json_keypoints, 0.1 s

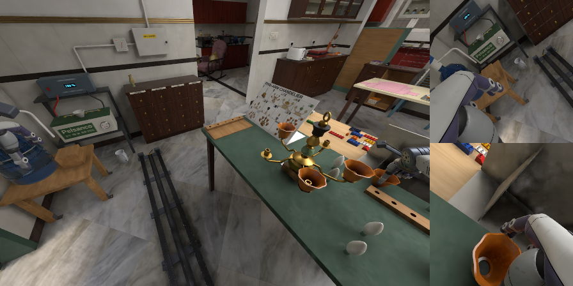R 540 -781 837, 0 0 -100, 50 -87 0, 96, tips 15 -13 123, 24 105 124, 6 106 126, -10 40 66, -21 39 59. L 449 551 1077, 8 4 -100, -86 -50 -9, 96, tips 15 10 124, 24 -101 126, 6 -104 125, -10 -40 66, -22 -39 59. Base. Head 0 40. Camera 136 -1 1374, 77 0 -64, 0 -100 0
{"right": {"points": [539.1, -780.4, 956.7, 510.6, -730.5, 836.4, 568.7, -830.9, 836.9], "thumb": [14.6, -12.5, 122.9], "index": [24.2, 105.4, 124.4], "middle": [6.2, 106.4, 125.7], "ring": [-9.6, 40.5, 66.1], "little": [-21.4, 39.4, 59.3]}, "left": {"points": [439.5, 546.0, 1196.4, 399.1, 521.5, 1071.7, 498.8, 580.0, 1082.0], "thumb": [14.9, 10.4, 123.5], "index": [23.7, -100.9, 125.9], "middle": [6.2, -104.1, 125.0], "ring": [-9.9, -40.1, 65.8], "little": [-21.6, -39.4, 59.3]}, "base": [0.0, 0.0, 0.000], "head": [-0.002, 0.693]}

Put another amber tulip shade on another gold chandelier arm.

{"right": {"points": [538.9, -780.2, 957.0, 510.4, -730.4, 836.7, 568.5, -830.8, 837.3], "thumb": [14.7, -12.2, 123.4], "index": [24.2, 105.1, 124.8], "middle": [6.2, 105.8, 125.6], "ring": [-9.6, 40.5, 66.2], "little": [-21.2, 39.4, 59.4]}, "left": {"points": [439.2, 546.3, 1196.1, 398.9, 521.8, 1071.4, 498.5, 580.3, 1081.7], "thumb": [15.0, 10.6, 123.5], "index": [23.9, -104.1, 124.7], "middle": [6.2, -104.4, 125.4], "ring": [-9.9, -40.0, 65.7], "little": [-21.3, -39.4, 59.4]}, "base": [0.1, 0.1, 0.000]}
